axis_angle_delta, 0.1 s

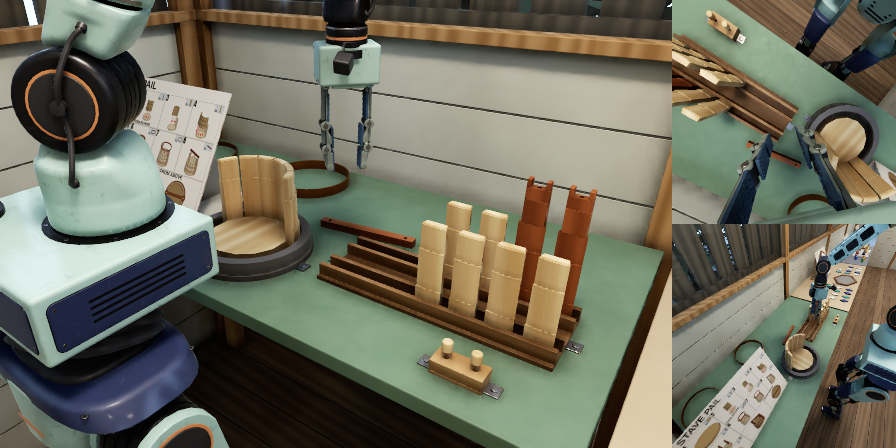R 424 -63 238, 0 1 -100, -74 67 1, 42. Base. Camera -274 -572 545, 71 54 -45, 60 -80 -1

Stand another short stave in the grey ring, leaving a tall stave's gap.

position: -0.1 -6.5 -0.1; rotation: -0.04 0.01 1.00 16.0
base: 0.0 0.0 0.0
